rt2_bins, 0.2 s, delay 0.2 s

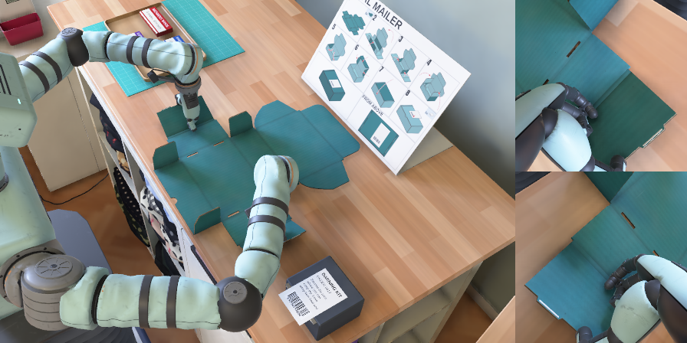R 530 -221 23, 0 -57 -82, 1 82 -57, 34, tips 14 6 93, 13 68 91, 5 37 63. L 530 229 23, 0 57 -82, 0 82 57, 34, tips 13 -6 93, 13 -68 91, 5 -37 62. Base. Camera 144 -790 1108, 32 54 -78, 86 -51 0

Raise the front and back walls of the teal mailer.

0 128 128 128 125 128 130 197 129 126 131 128 124 127 127 128 127 129 127 129 132 128 128 199 128 130 129 128 129 128 128 128 128 128 128 128
